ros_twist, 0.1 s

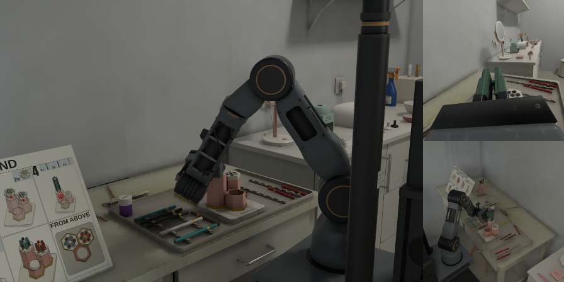R 453 6 187, 38 -89 24, -92 -39 1, 9. Base. Camera -386 956 537, 65 -72 -25, -75 -66 -2

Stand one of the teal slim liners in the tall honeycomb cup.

twist: {linear: {x: 0.000, y: 0.000, z: 0.000}, angular: {x: 0.00, y: 0.00, z: 0.00}}
gripper: {position: 0.006}
cmd_vel: {linear: {x: 0.000, y: 0.000}, angular: {z: 0.00}}
